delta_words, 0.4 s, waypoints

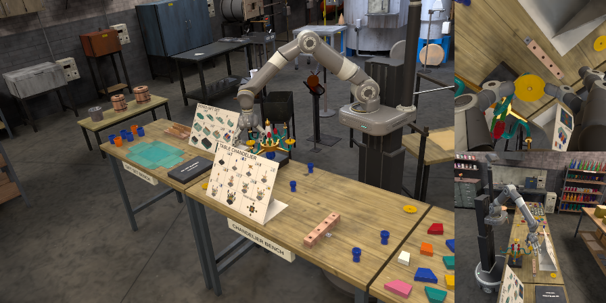R 4 882 1788, -3 100 -1, -100 -3 7, 48, tips 0 -38 162, 30 94 176, 0 34 165, -30 94 176. Base. Camera 1958, -6 46 89, 99 14 0

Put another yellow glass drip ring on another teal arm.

R right 1 down 10 tipaway 0 close 15t500509497i500500500m500487495r500500500 B500500500
